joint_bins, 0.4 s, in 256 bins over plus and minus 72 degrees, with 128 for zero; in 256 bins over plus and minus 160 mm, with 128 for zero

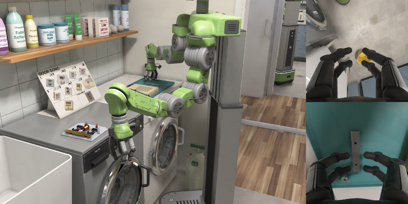R joints 77 53 21 18 143 112 11, 213 -793 883, 0 1 -100, 57 82 0, 28, tips 18 -22 130, 18 22 131, -18 22 131, -18 -22 130. L joints 38 10 60 49 69 -164 -23, 450 512 950, -5 6 -100, -55 83 8, 24, tips 18 20 147, 18 -20 147, -18 -20 146, -18 20 146. Torso joints 693. Base. Camera 443 1611 1573, -10 -94 -34, -99 10 0

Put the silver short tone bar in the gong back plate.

129 131 124 127 129 126 128 56 128 128 128 128 128 128 128 128 128 128 128 128 128 128 128 128 128 128 128 47 128 128 128 128 128 128 128 128 128 128 128 128 128 128 128 128
